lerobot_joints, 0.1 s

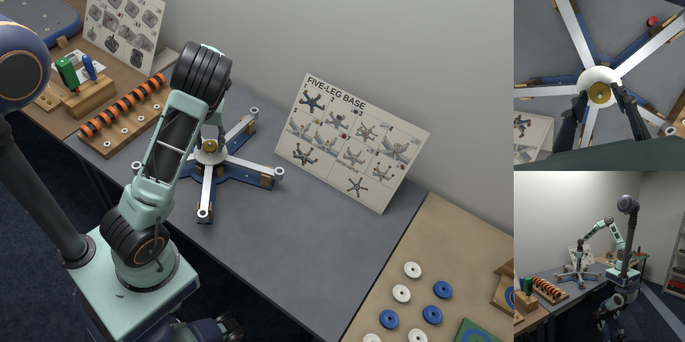R joints 0 33 39 112 -29 44 -162, 410 240 124, 0 1 -100, -62 78 1, 56. Torso joints 331. Base. Camera -67 -431 1091, 43 41 -80, 73 -68 4
{"j1.pos": -0.3, "j2.pos": 33.5, "j3.pos": 39.5, "j4.pos": 112.3, "j5.pos": -29.3, "j6.pos": 44.4, "j7.pos": -162.1, "grip.pos": 40, "t1.pos": 330.9, "forward.pos": 0.0, "left.pos": 0.0, "turn_left.pos": 0.0}

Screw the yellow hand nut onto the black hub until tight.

{"j1.pos": -0.4, "j2.pos": 33.5, "j3.pos": 39.4, "j4.pos": 112.3, "j5.pos": -29.2, "j6.pos": 44.4, "j7.pos": -162.1, "grip.pos": 40, "t1.pos": 330.9, "forward.pos": -0.1, "left.pos": -0.1, "turn_left.pos": 0.0}
